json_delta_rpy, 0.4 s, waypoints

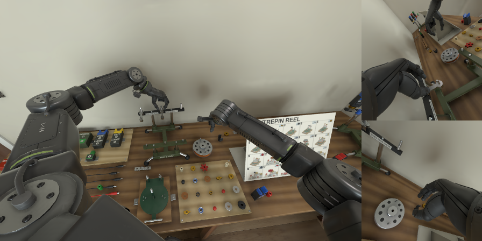R 586 137 1013, 2 2 -100, 93 37 3, 30, tips 13 18 104, 20 61 105, 5 61 105, -8 34 55, -18 32 50. L 559 406 1044, 0 -6 -100, -68 73 -4, 20, tips 12 -23 104, 19 -56 105, 5 -56 105, -9 -34 51, -18 -33 47. Base. Head 30 43. Camera 126 44 1475, 63 36 -69, 49 -87 0

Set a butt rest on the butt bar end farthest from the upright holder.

{"right": {"position": {"x": 0.3, "y": 0.3, "z": -0.3}, "thumb": {"thumb_x": 0.2, "thumb_y": 0.1, "thumb_z": 0.0}, "index": {"index_x": 0.0, "index_y": 0.1, "index_z": 0.0}, "middle": {"middle_x": 0.0, "middle_y": 0.1, "middle_z": 0.0}, "ring": {"ring_x": 0.0, "ring_y": 0.0, "ring_z": 0.1}, "little": {"little_x": 0.1, "little_y": 0.0, "little_z": 0.0}}, "left": {"position": {"x": 0.1, "y": 0.2, "z": 1.8}, "rotation": {"roll": 0.0, "pitch": 0.1, "yaw": -0.1}, "grip": 0.26, "thumb": {"thumb_x": 1.0, "thumb_y": 0.8, "thumb_z": 0.0}, "index": {"index_x": 0.9, "index_y": 0.0, "index_z": 0.0}, "middle": {"middle_x": 1.0, "middle_y": -0.3, "middle_z": 0.9}, "ring": {"ring_x": 0.0, "ring_y": -0.6, "ring_z": 3.0}, "little": {"little_x": 0.1, "little_y": 0.2, "little_z": 2.3}}, "base": {"forward": -0.1, "left": 0.0, "turn_left": 0.0}}
